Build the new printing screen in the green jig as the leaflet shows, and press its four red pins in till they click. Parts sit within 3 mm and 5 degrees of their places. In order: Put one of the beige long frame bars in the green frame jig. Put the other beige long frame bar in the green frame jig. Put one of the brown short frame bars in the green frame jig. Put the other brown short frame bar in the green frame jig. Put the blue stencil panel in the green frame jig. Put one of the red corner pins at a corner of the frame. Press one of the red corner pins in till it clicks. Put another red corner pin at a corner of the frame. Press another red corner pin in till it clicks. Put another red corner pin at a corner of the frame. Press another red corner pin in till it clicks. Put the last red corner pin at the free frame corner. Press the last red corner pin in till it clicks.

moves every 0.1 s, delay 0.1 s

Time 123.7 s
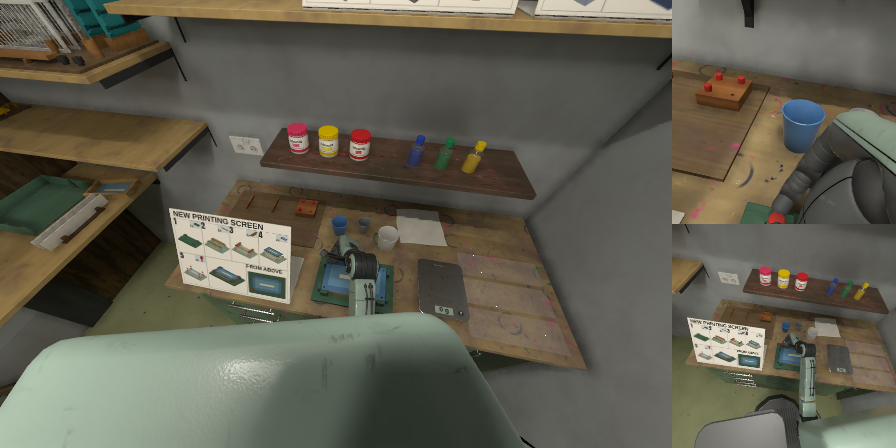C551 R500683357453588509528505596001t520541648i522569649m508554576r486551567e519666243 E586552

hold
hold
R500500500
hold
hold
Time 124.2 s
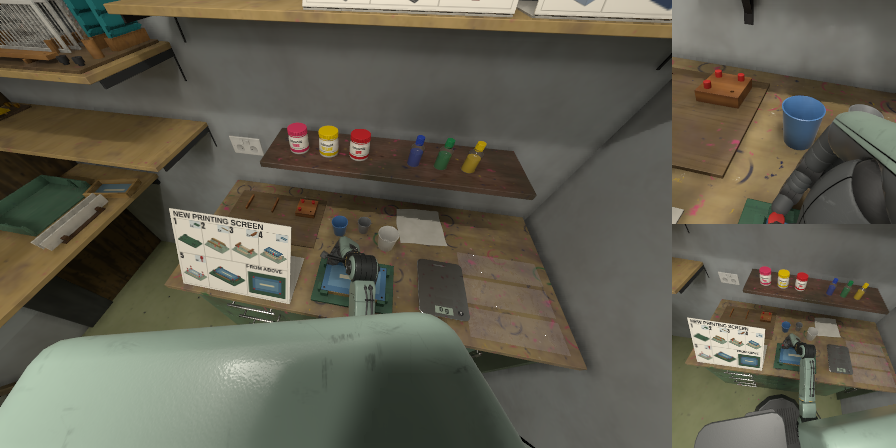C551 R500684357453588509528505596001t520541648i522569649m508554576r486551567e519666242 E586552

hold
Ri502488496
Rt500506498i501494498
Rt500499500i500500499
Ri500501500
Rt500499500
Ri500501500
Rt500499500i500501500
Rt500496500i499504500
Rt500495500i499504500
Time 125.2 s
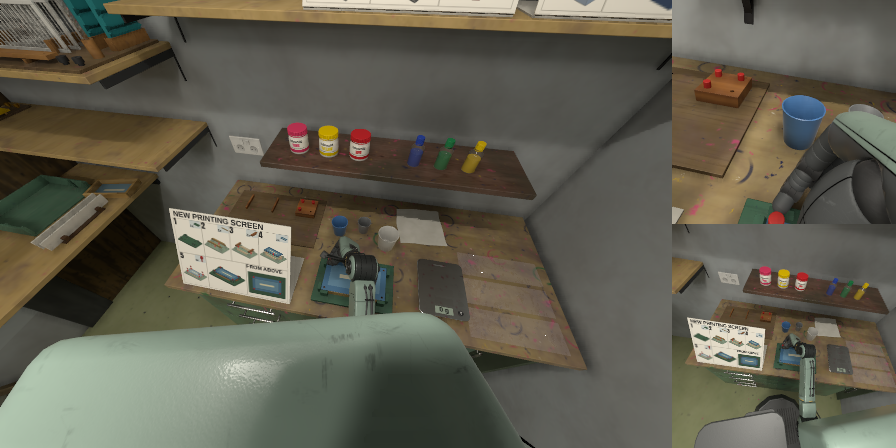C551 R500684357453588509528505596004t520539648i522571649m508554576r486551567e519666242 E586552

Rt500497500i499504500m500500502r500499502
Rm500499506r500499506
R500494500i500502500m500497507r500498509
R500485500m500500506r500498508
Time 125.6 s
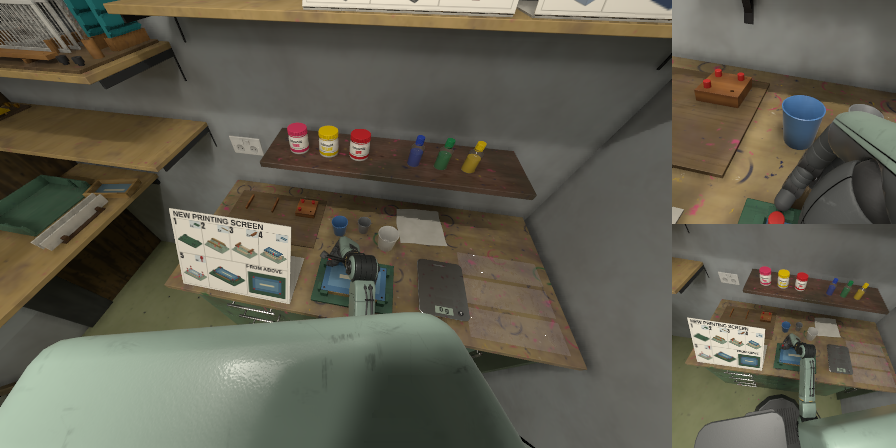C551 R500684357453588509528505596010t520535648i521576650m508554577r487551568e519666242 E586552

R501484507499500496500m500500503r500499506
R503493518497500489500t500499500m500500503
R502501519497500489500m500500503r500500502
R501507510
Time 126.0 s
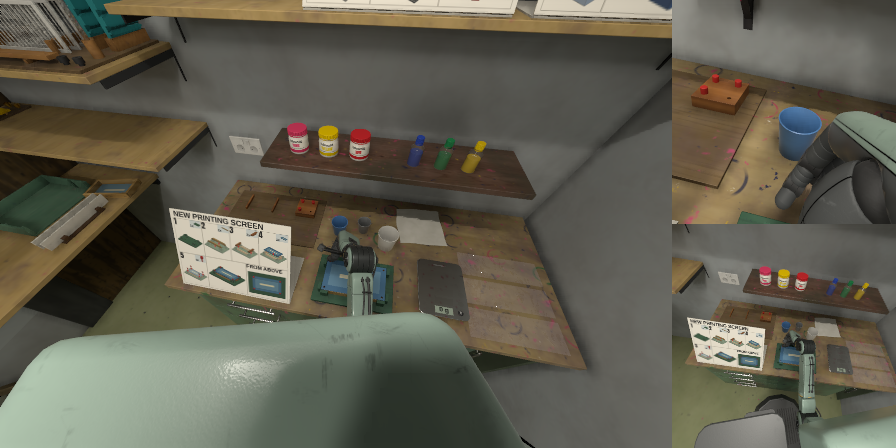C551 R501680361460591507528505596010t520535648i521577650m508552584r487549578e519665249 E586552

R501508501m500500503
R501507497m500500503r500500501
R501508498t498499501
R500510499m499500502
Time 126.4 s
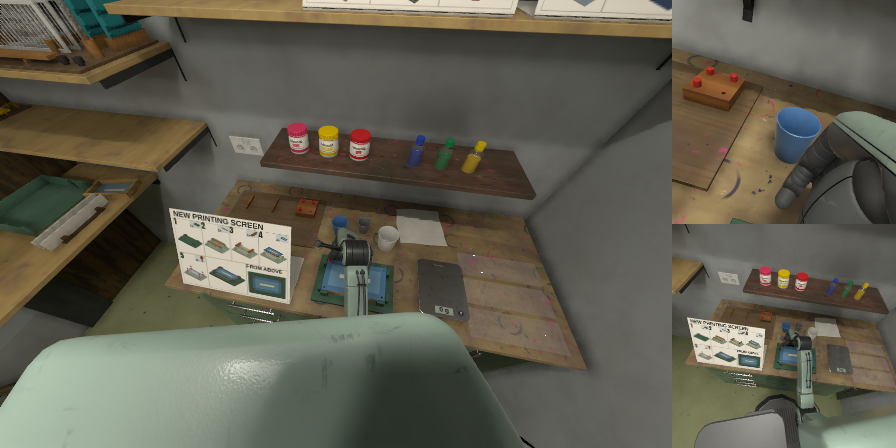C551 R501681363464593506528505596010t521535648i521577650m508552587r487549579e518664251 E586552

R500512500
R500513499t496497501
R501512498t495497501
R501513498
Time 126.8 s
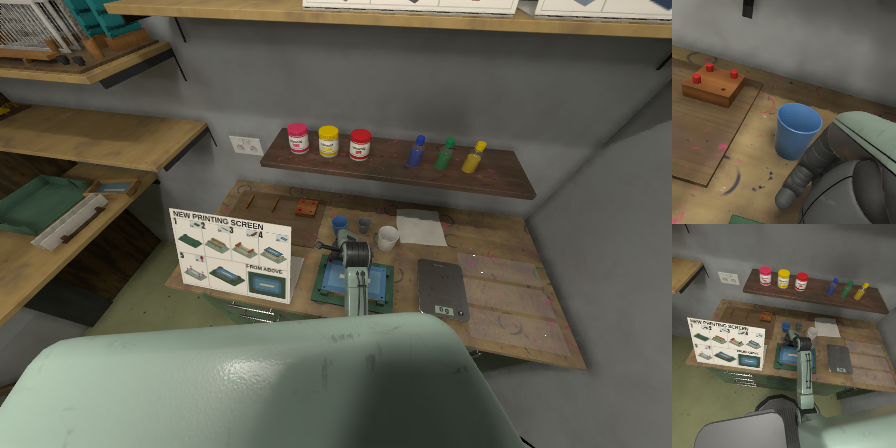C551 R502683363464593506528505596010t522536649i521577650m508552589r487549580e519665251 E586552

R500514499t493497501
R500514499500500499500t492496501
Rt491496501
Rt490496500
